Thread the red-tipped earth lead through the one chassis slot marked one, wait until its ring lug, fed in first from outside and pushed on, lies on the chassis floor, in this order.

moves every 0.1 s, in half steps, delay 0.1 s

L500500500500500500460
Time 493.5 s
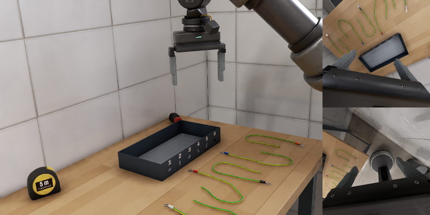C517 R636546521500600500599500512110e689472472 L518556480500600500401500488110e522482417

L501506496500508500460
L503514490497522500460e508492493
L503526482497540500460e508490489
L505536476497554500460
L505542474496562502460
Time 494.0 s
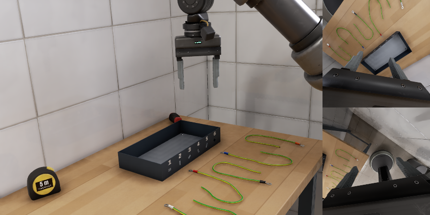C517 R636546521500600500599500512110e689472472 L519560478500600498400500508067e522481416

L503546472496568502464
L505548474494570501500
L506550472496570502500
L506550472495570504500
L505550474496570505500
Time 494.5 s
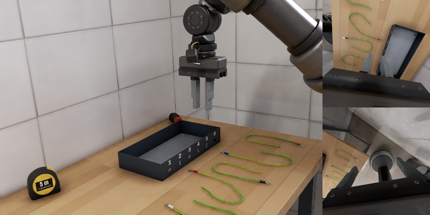C517 R636546521500600500599500512110e689472472 L520572471496600496423500564024e519485413

L505550476496570505500
L504550478498570503500
L504552478498570503500
L506552479499570504500
L505554481501570506500
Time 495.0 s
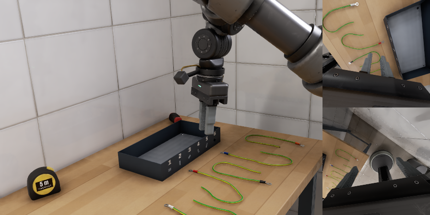C517 R636546521500600500599500512110e689472472 L521586465490599497476500597024e514490412

L503554482501570506500
L504554485501572506500
L502554487501570506500
L502550491501566506500
L502546494502558504500
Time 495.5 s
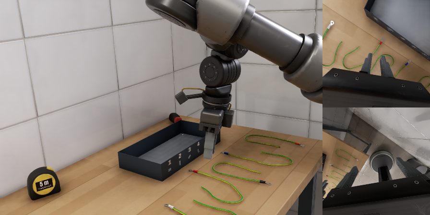C517 R636546521500600500599500512110e689472472 L522600461486599506538500593024e507500410

L502536497502546504500
L501528498503534502500
L501516498502522501500
hold
L500500500
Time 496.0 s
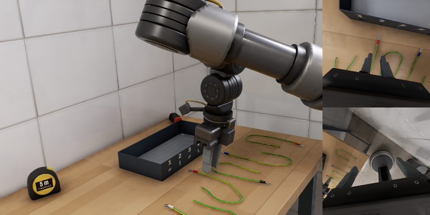C517 R636546521500600500599500512110e689472472 L522608460487598512566500575024e501511407

hold
hold
hold
L500504500
L501508498
L501510498
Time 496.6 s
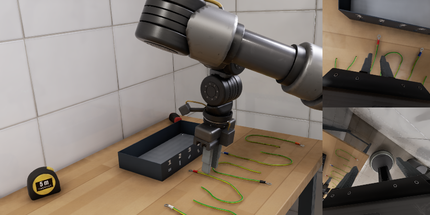C517 R636546521500600500599500512110e689472472 L522608460487598512566500575024e501511408

L498510499
L498510499
L500510500
L501508498
L500508500
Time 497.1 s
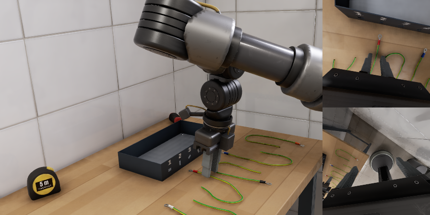C517 R636546521500600500599500512110e689472472 L522611460487599512566500575024e500513408

L500508500
L500510500
L500510500
L500510500
L500500500
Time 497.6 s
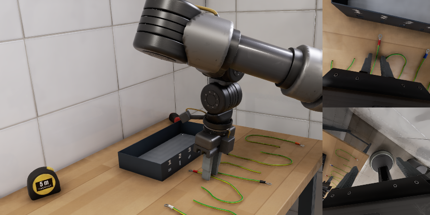C517 R636546521500600500599500512110e689472472 L522613460487598512566500575024e500515409

hold
hold
hold
hold
hold
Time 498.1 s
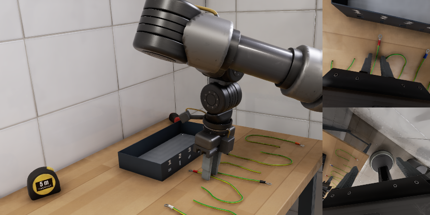C517 R636546521500600500599500512110e689472472 L522613460487598512566500575024e500515409

L501500498500500500476
hold
hold
hold
hold
hold
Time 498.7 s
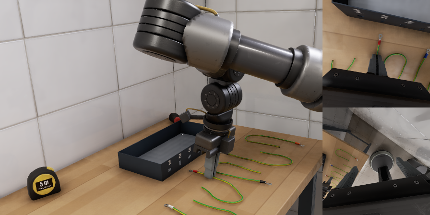C517 R636546521500600500599500512110e689472472 L522613460487598512566500575003e500515409

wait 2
L500484500
L497468498499500502500
L489452492500498503500
L482448484502496504500
L469460474505494506500
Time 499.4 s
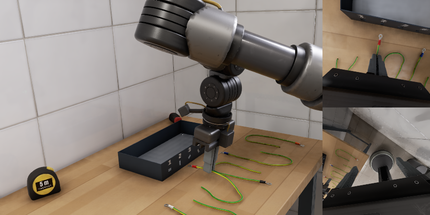C517 R636546521500600500599500512110e689472472 L521607459486598511565501576003e501511406

L458484466507494508500
L462514471507494508500
L475536481504496505500
L487538490
L495530496500498503500
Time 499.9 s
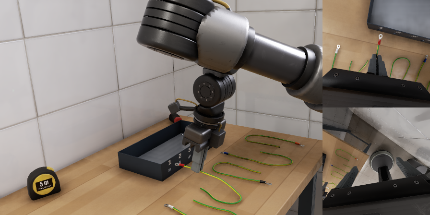C517 R636546520500600500599500512110e689472472 L513605452481597516562500579003e502512393

L500514500
hold
hold
hold
L500500500
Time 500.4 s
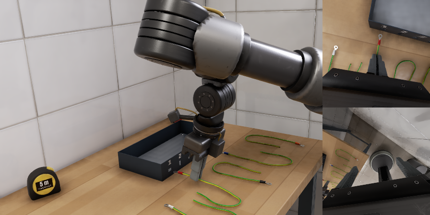C517 R636546521500600500599500512110e689472472 L512609452479597516561500579003e501515394

L498500503
L493500510
L490498513
L488498513
L486500512
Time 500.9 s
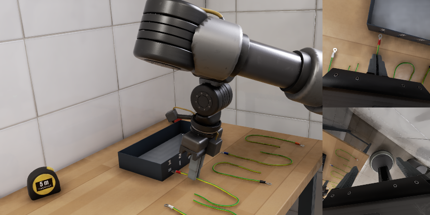C517 R636546521500600500599500512110e689472472 L511609454479597515561500579003e500516395

L487500510
L487500510
L488500509
L488500509
L490500507
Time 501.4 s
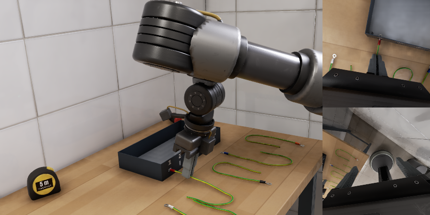C517 R636546521500600500599500512110e689472472 L507610456479597515561500579003e500517395

L494500505
hold
hold
hold
L492498504
L484496511501500498500
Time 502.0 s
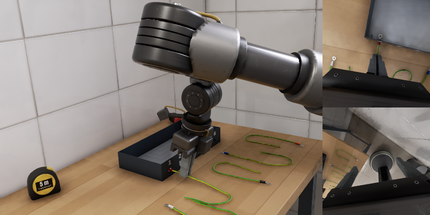C517 R636546521500600500599500512110e689472472 L506610457479597516561500579003e500518396

L479496514
L475498516
L478498516
L483498512500500500530
hold
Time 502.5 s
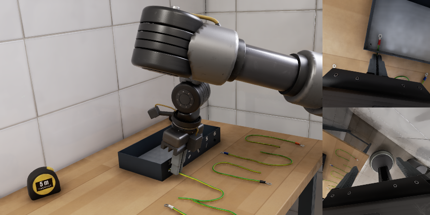C517 R636546521500600500599500512110e689472472 L500609461480597516561499579003e499519396

hold
hold
hold
hold
L500498500
L506490495
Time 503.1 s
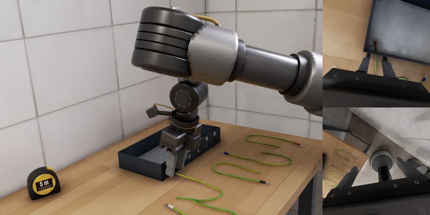C517 R636546521500600500599500512110e689472472 L500609462480597516561499579033e499519396

L518482486
L532484474
L544492465
L544502465
L533506473
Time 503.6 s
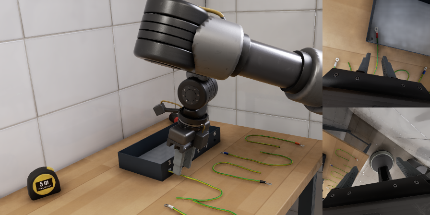C517 R636546521500600500599500512110e689472472 L506606457480597516561499579033e501515393

L519506485
hold
hold
hold
L508504503499500502494
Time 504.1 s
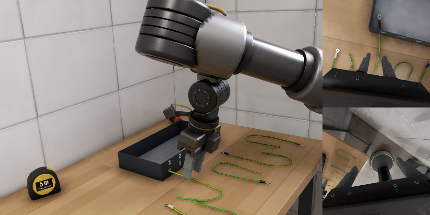C517 R636546521500600500599500512110e689472472 L510607453480597516561499579033e502514392

L515510506
L517518508500498500500
L514522505
L506520502
L503516500
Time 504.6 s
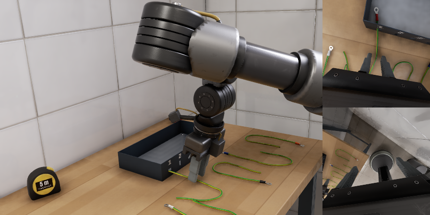C517 R636546521500600500599500512110e689472472 L513611455480597516560500580027e499518397

hold
hold
hold
L500500500500500500473
hold
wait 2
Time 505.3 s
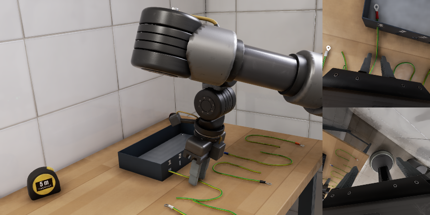C517 R636546521500600500599500512110e689472472 L513612455480597516560500580027e499520397

L502500501
hold
L500500500
L492498504500502500500
L484494508500504500500
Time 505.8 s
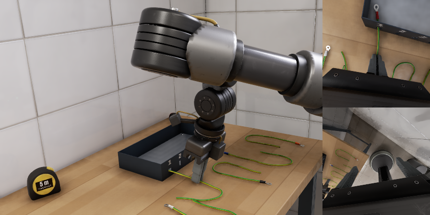C517 R636546521500600500599500512110e689472472 L513612455480597516560500580003e499520398

L474492511500506500500
L469490514500508500500
L467490517500510500500
L467490517500510503500
L468492516500508503500
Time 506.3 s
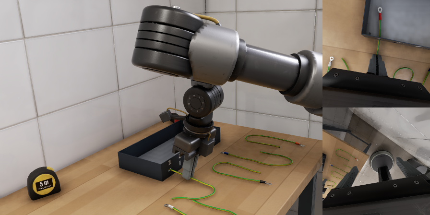C517 R636546521500600500599500512110e689472472 L507611458481597517565500576003e499519395

L472496514500506500500
L477498510500506500500
L484498508500504500523
L492498504
hold
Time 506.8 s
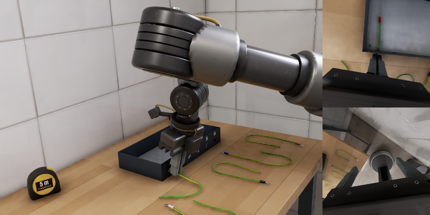C517 R636546521500600500599500512110e689472472 L500610461481597518570500572003e499519394

hold
hold
hold
hold
hold
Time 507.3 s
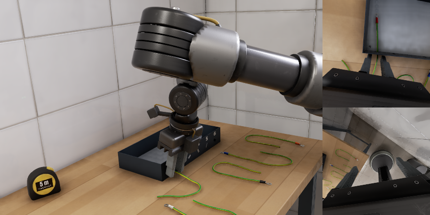C517 R636546521500600500599500512110e689472472 L500610461481597518570500572026e499519395

hold
L502484501
L503464500
L508442493
L514428488500500500529
